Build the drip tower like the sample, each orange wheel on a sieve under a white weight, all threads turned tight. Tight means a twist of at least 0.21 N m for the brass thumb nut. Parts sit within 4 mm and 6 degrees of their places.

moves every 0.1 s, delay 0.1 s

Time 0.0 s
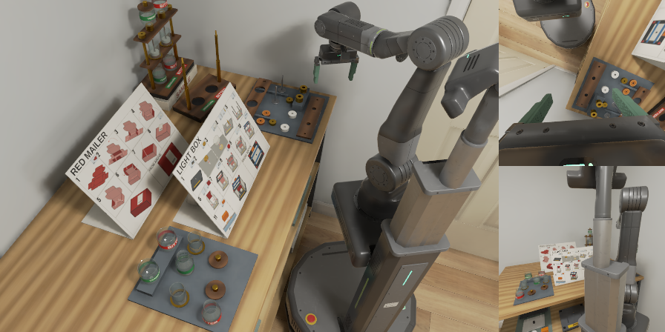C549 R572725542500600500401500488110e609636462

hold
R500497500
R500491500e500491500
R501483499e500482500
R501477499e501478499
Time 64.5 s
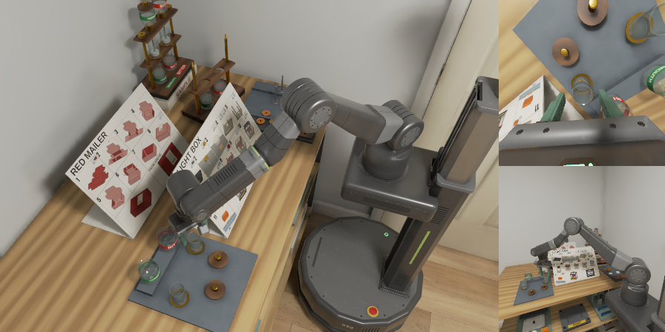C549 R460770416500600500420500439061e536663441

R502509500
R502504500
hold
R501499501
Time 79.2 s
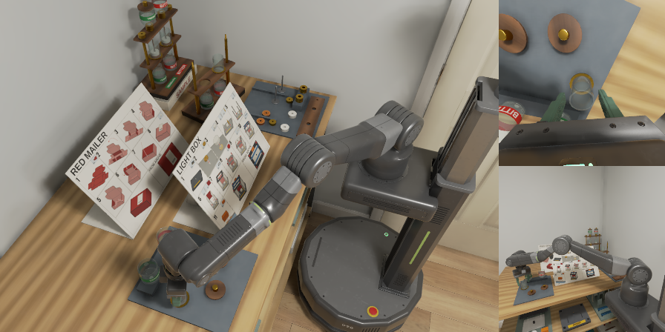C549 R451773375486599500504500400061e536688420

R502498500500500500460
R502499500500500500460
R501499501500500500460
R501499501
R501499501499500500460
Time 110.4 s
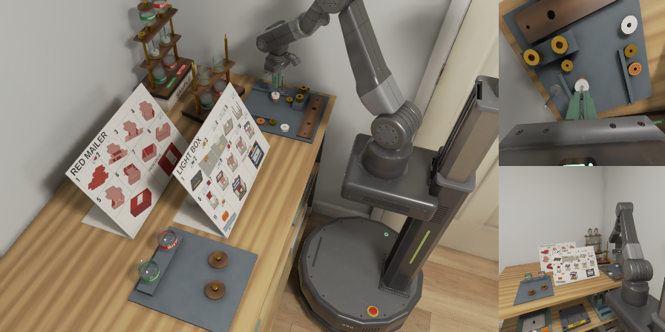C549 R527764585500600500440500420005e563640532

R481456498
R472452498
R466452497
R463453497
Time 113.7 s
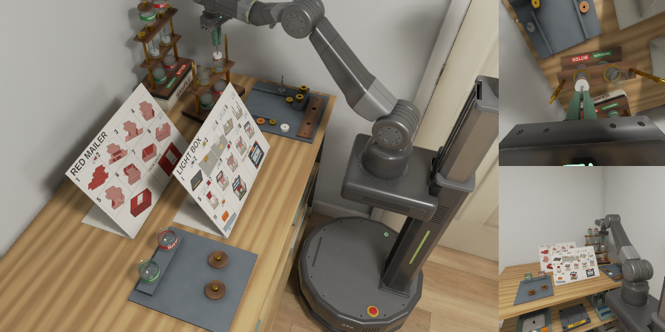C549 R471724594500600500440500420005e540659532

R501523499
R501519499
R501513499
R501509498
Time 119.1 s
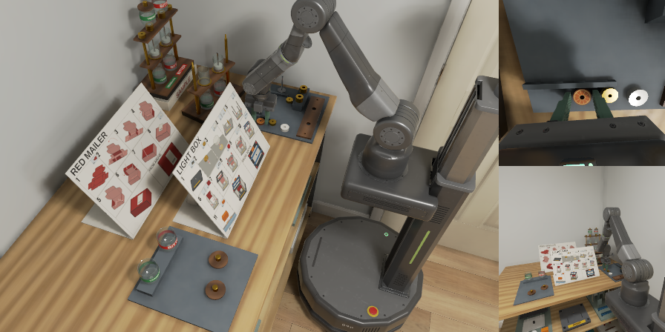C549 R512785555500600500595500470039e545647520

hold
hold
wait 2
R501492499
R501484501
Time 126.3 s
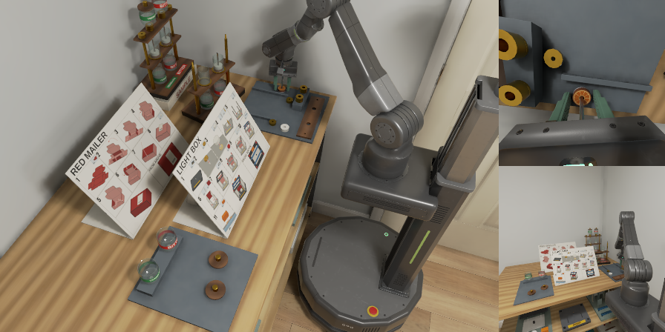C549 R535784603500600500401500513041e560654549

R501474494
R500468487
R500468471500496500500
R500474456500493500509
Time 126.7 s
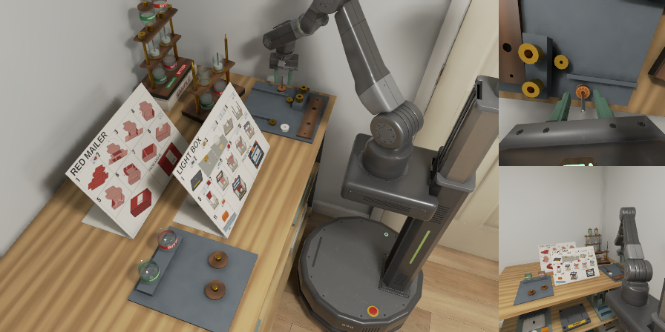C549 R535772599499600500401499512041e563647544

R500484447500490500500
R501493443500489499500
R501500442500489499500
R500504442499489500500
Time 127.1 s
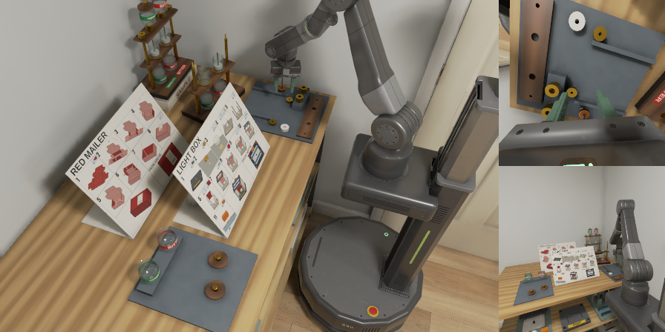C549 R535767576500600501400500496050e566636529

R500508444499488500500
R501512447499487500500
R501517457500492500500
R501520469
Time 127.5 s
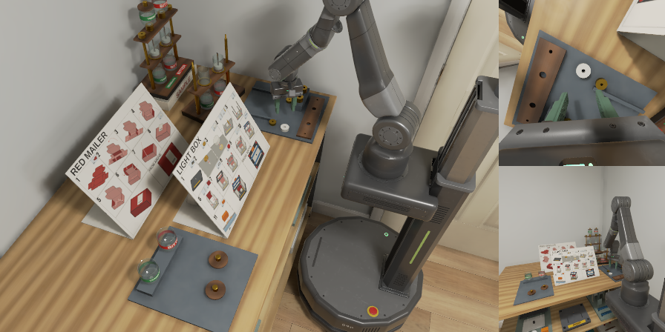C549 R535770554500600500402500480050e564632517

R501518482
R501514492499500501500
hold
R501501499
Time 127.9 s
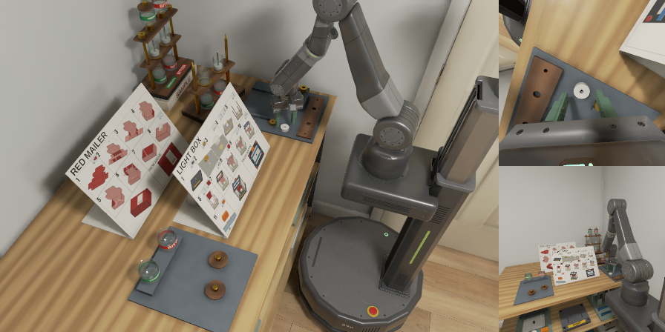C549 R535779545500600500402500478050e558635515

hold
hold
R500506500
R501512500
R501514500
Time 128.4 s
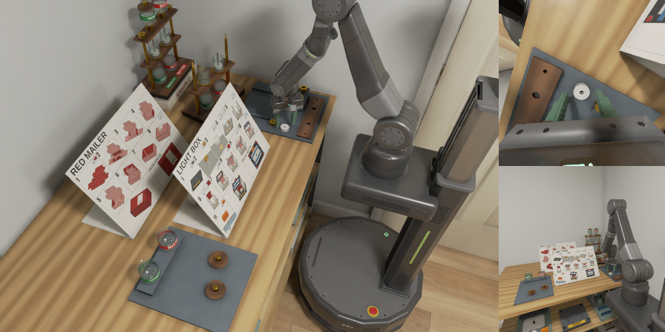C549 R535780545500600500402500478050e557636516

R501512500
R501507499
hold
hold
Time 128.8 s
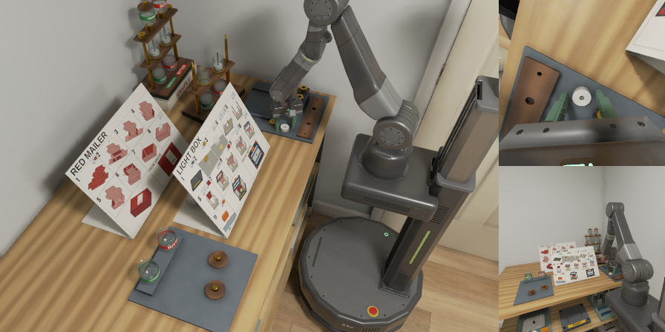C549 R535785545500600500402500478050e553640518

R500499500500500500460
R500499500500500500460
R501500500500500500460
R501500499500500500463
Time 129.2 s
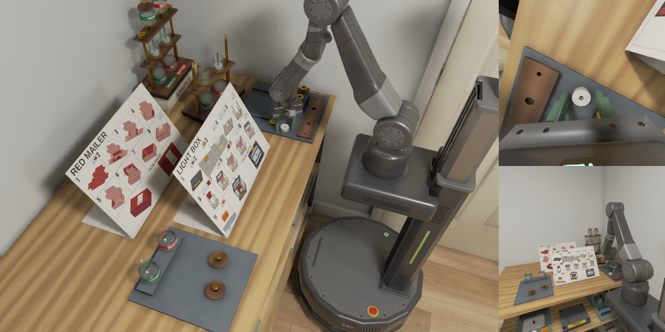C549 R535785545500600500402500478038e553640518

R501499499
hold
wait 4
R501493500
R501484500
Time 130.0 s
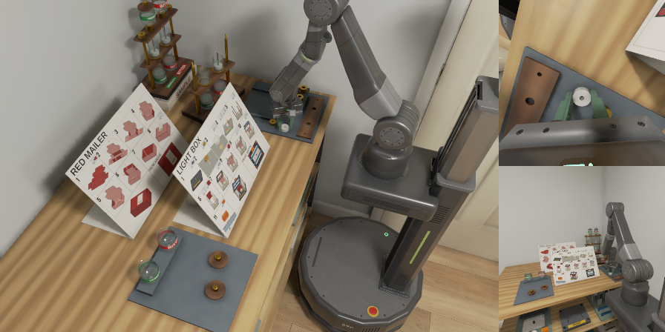C549 R535785545500600500402500478031e553640518

R501473504
R501465510
R501463525500502500500
R501466540500506500500
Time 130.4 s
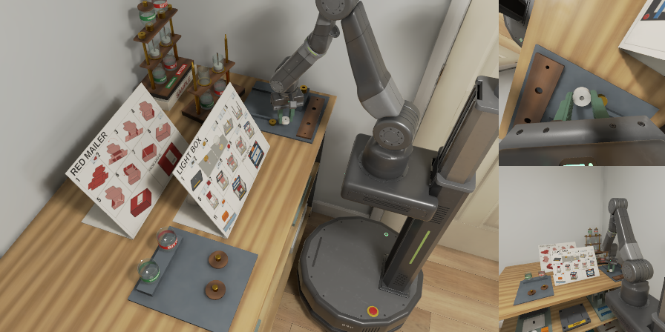C549 R535774548500600500402500478031e562633515

R501473550500509500500
R501480555500511499500
R501487557500511499500
R501490558501510500500
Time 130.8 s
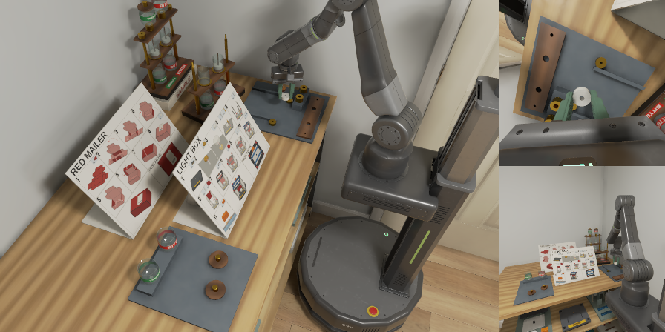C549 R535762568500600499400500491031e569631521

R501493557501511500500
R501495555501512500500
R501498548501509500500
R501501539501505500500
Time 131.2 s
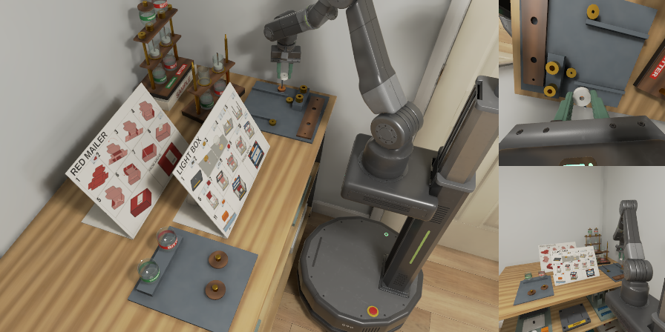C549 R535759594500600499400500508031e569638535

R501504525
R501506513
R501504504
R500501500
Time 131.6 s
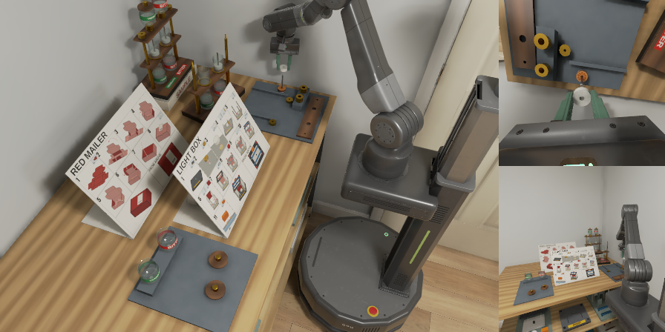C549 R535761607500600500401500512031e567643542

hold
R500499499
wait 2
R500500497500501500500
R500501496
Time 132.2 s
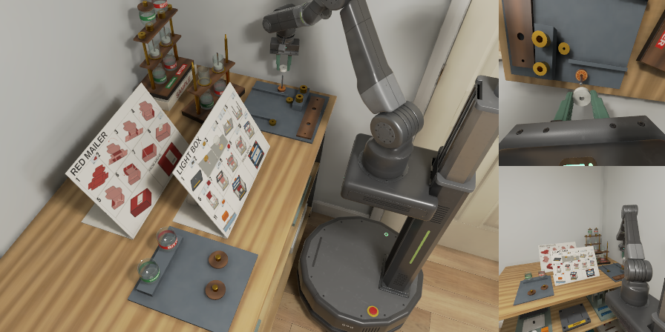C549 R535761607500600500401500512031e567644543

R500501495
R500502494
R500502493
R500502494
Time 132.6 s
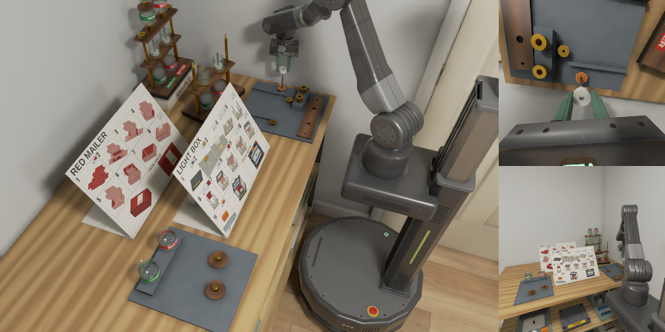C549 R535762606500600500401500513031e567644542

R500502495500500501500
R500502495
R501501496
R501502497
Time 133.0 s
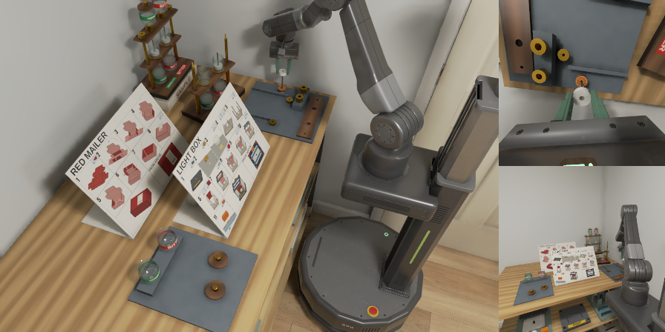C549 R535764604500600500401500513031e566643542

R501503498
R500504499
R500504499
R501505499
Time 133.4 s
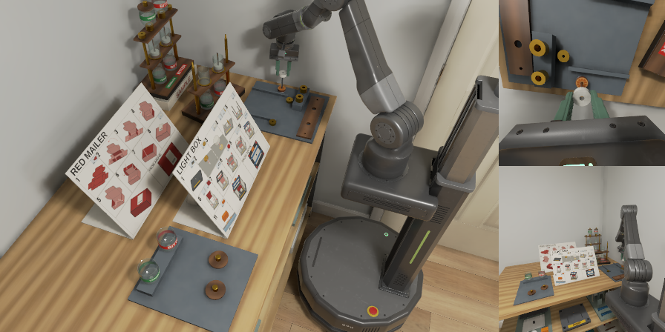C549 R535765603499600500401500513031e566644542

R501505499
hold
hold
hold
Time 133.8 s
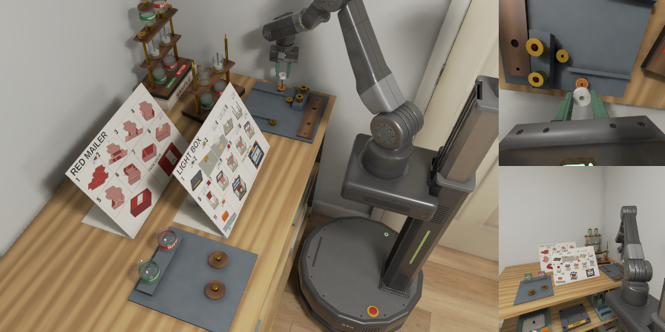C549 R535767603499600500401500513031e565645543

R501505498
R500513498
R500520499
R500524499
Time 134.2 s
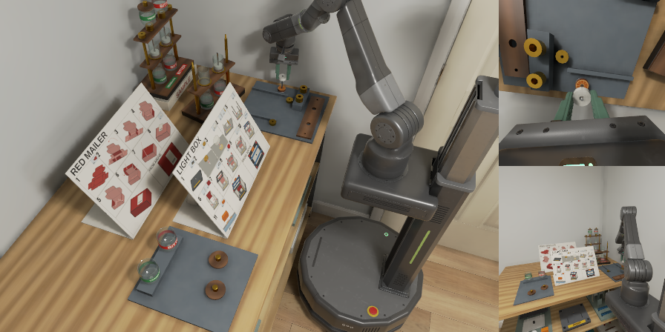C549 R535770603500600499401500513031e564646544

R501521499
R501515499
R501510499
R501507499
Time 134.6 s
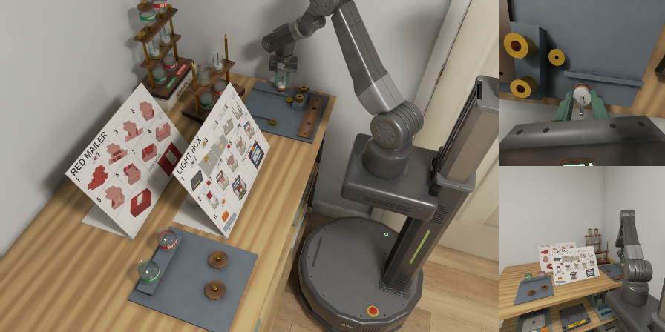C549 R535780603500600500401500513031e561651548

hold
R500500499
hold
hold
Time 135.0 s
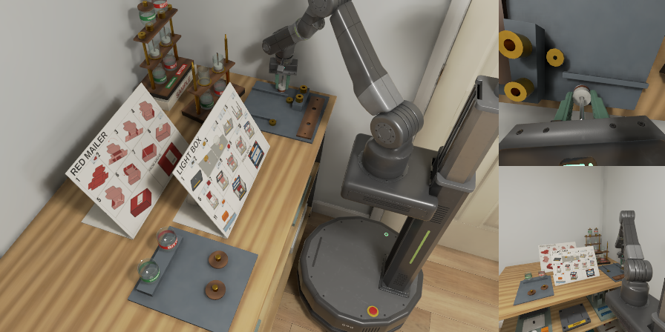C549 R535782603499600500401500513031e560653549

R500499499500500500510
hold
hold
hold
hold
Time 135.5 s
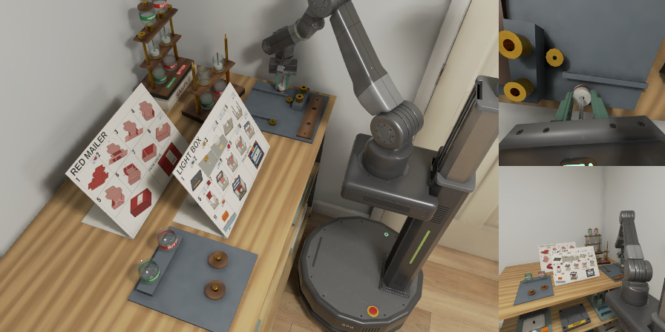C549 R535782603500600500401500513040e560653549

hold
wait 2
R501493499
R501486499
R501476498
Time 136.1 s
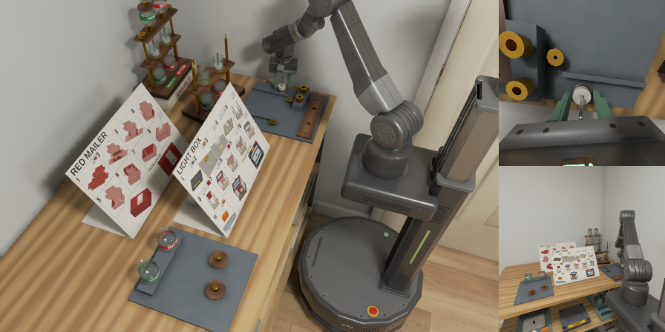C549 R535780603500600500401500513041e561652548

R501470498500498500500
R500471499500484500500
R500477499500470500482
R500483499500463500500
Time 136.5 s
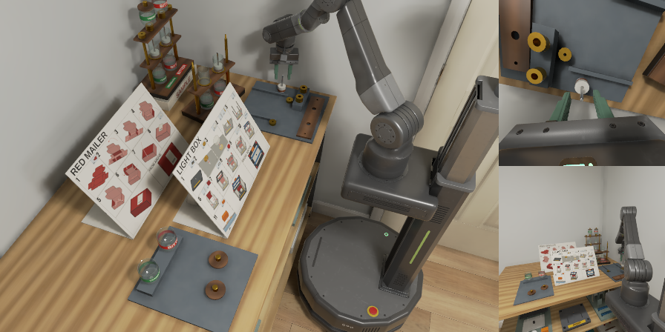C549 R535768603500600500400499496041e565646544

R501486499500461500500
R501490499501466500500
R501492499501473500500
R500494498500480500500
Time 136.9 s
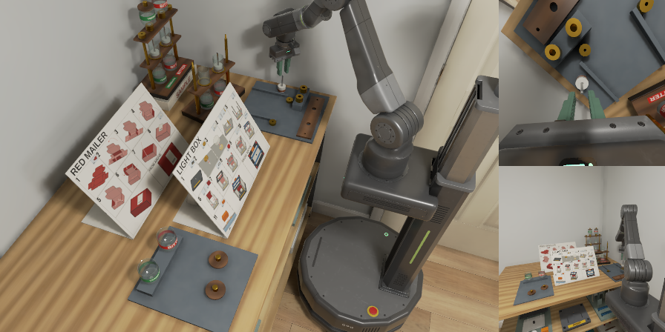C549 R535763603500600500416500445023e566643542

R500496499500487500500
hold
R501498499500499500500
hold
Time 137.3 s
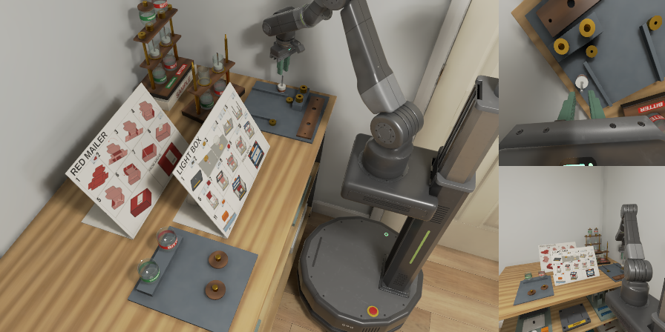C549 R535762603500600500426500432023e567643541

hold
R501506498
R501513498
R500515499
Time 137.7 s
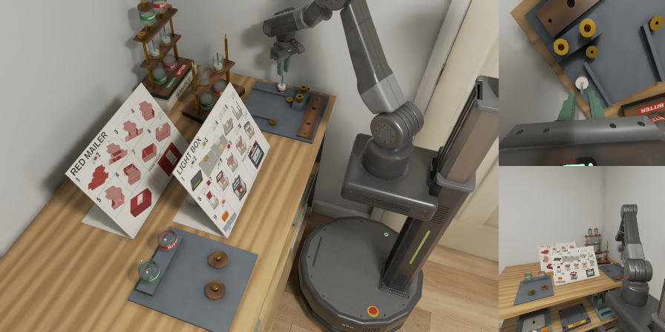C549 R535764603500600500426500433023e567643541

R500513499
R501508498
hold
hold
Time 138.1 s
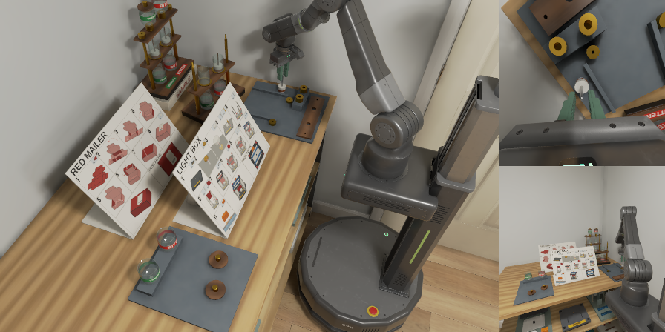C549 R535769603500600500426500433023e565646543

R500498499500500500477
hold
hold
hold
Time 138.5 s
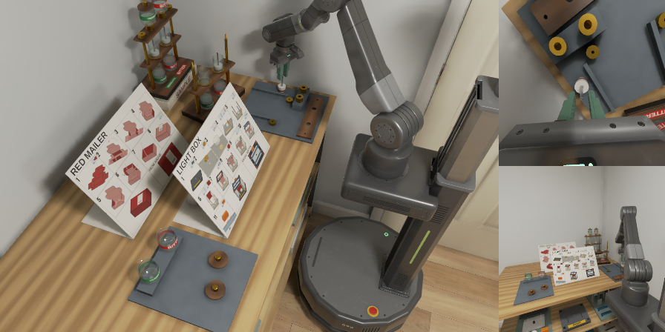C549 R535769603500600500426500433023e565646543

R501499499
hold
hold
hold
R501492499
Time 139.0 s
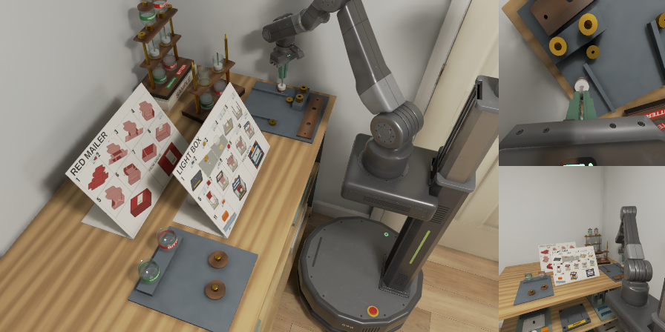C549 R535769603500600500426500433005e565646543

R500483499
R496471497
R489463494
R477457490
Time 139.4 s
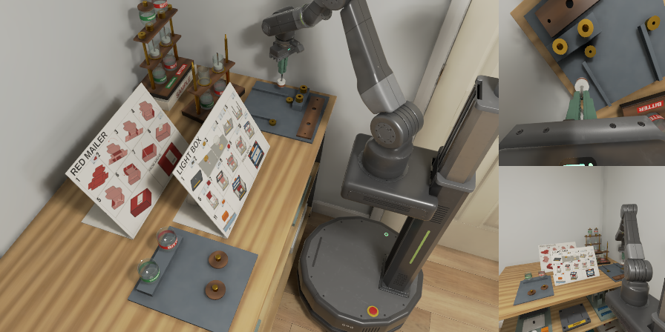C549 R533759603500600500426500433005e567642541

R467456487
R460459484
R455462482
R453466481
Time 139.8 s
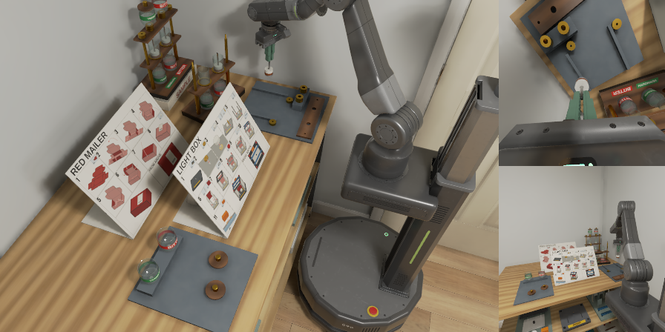C549 R518741597500600500426500433005e566638532

R452468481
R451470480
R450471480
R450472480
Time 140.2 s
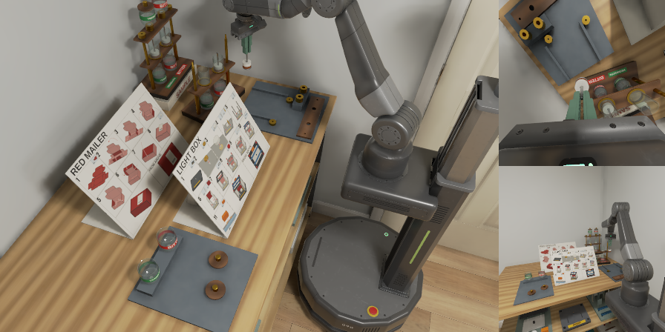C549 R496727589500600500426500433005e559639526

R449474480
R449476480
R450480481
R456487482
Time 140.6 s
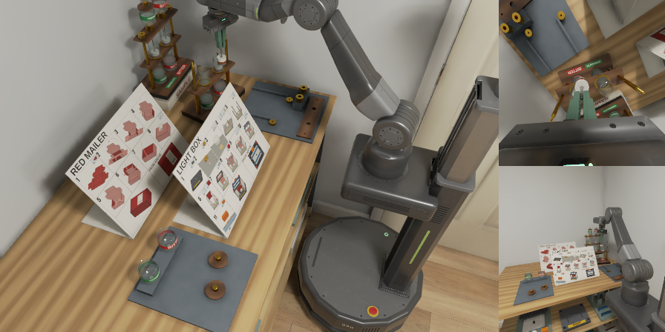C549 R473716580500600500426500433005e547647523

R464495485
R477503491
R489509495
R497507498
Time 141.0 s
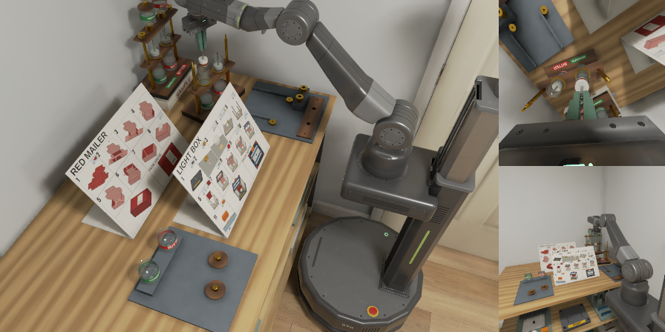C549 R459716575500600500426500433005e536658522

hold
hold
hold
R502501500
R502504500
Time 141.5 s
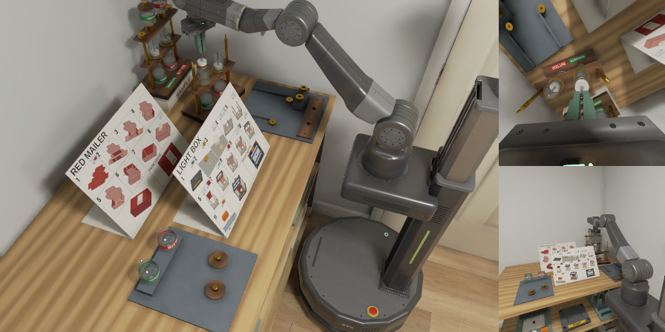C549 R458717575500600500426500433005e535659522

R502505499
R501504499
R501504499
R501505499
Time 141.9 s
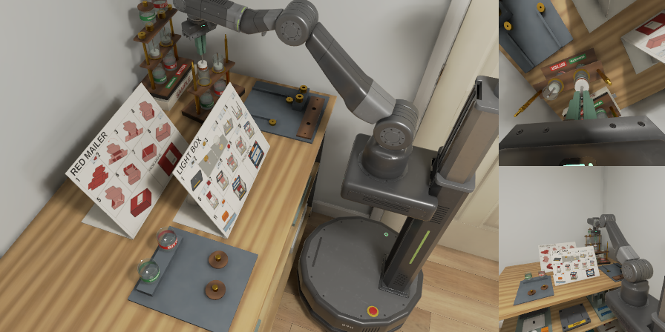C549 R458720575500600500426500433005e535658522

R501505499
R501504500
R501503500
R502502499
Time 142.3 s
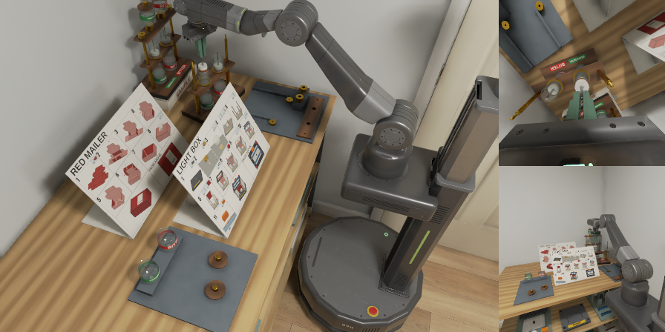C549 R458722575500600500426500433005e535659522

hold
hold
hold
R501505500
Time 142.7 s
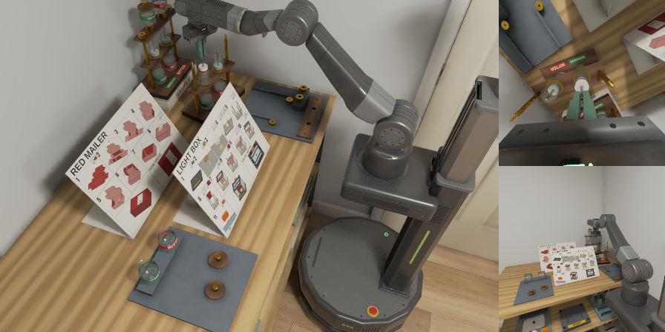C549 R459723575500600500426500433005e535658522

R501512500
R501518499
R501522499
R501519499
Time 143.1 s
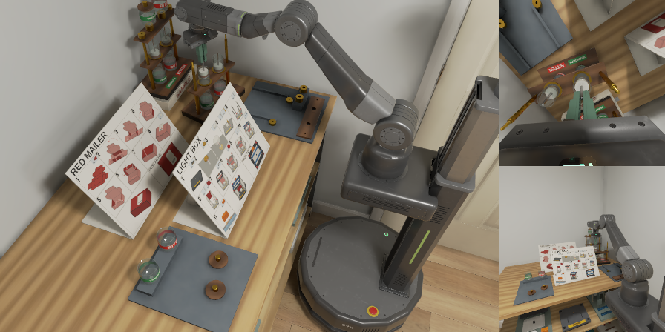C549 R459729575500600500426500433005e535659523

R501514499
R501509499
R501507499
hold
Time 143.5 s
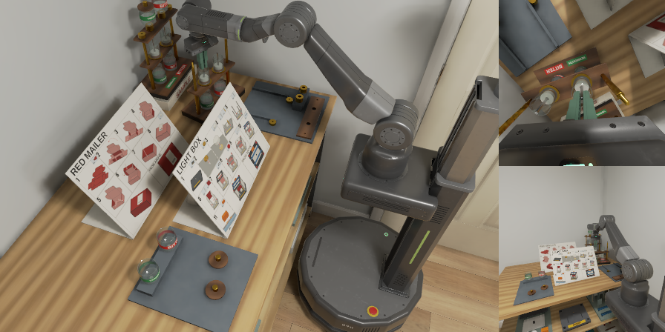C549 R459735575500600500426500433005e534660523

R501500500
hold
hold
R501500499501500500510
hold
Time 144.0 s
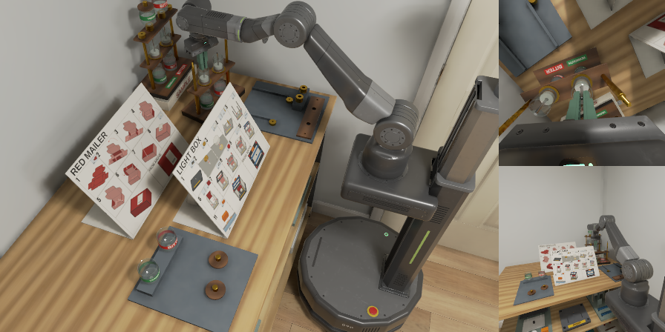C549 R459736575500600500426500433005e534660523

hold
hold
hold
hold
R501492500
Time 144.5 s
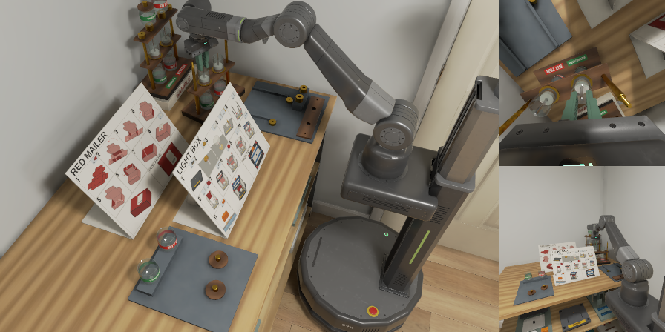C549 R459736575500600500426500433015e534660523

R501483500
R505473499
R512468497
R530474493500502500500
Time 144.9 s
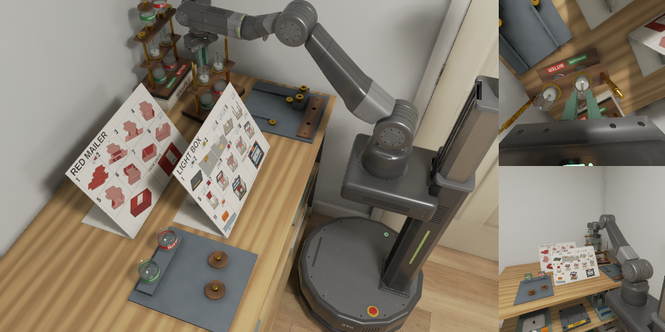C549 R459729575500600500426500433015e535658522

R547488489500505500540
R556503488500514500540
R556515488499522500540
R554523488499523499540
